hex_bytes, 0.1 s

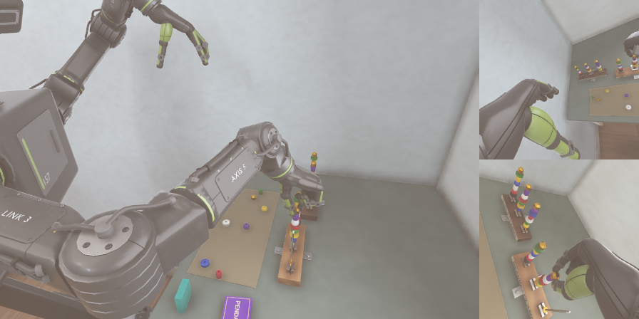R 116 399 507, 0 100 0, 92 0 40, 2, tips 10 35 124, 20 60 126, 6 44 77, -10 41 68, -21 40 61. L -153 105 758, 0 100 0, -97 0 -24, 96, tips 15 12 123, 21 -106 124, 4 -106 125, -13 -107 122, -28 -104 102. Base. Camera 544, -2 47 88, 100 4 0

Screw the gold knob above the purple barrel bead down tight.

800800800800800800FFF80B80C801800800800800800800800800800800800800800800800800800800000800800800800800800800800800800800800800800800800800800
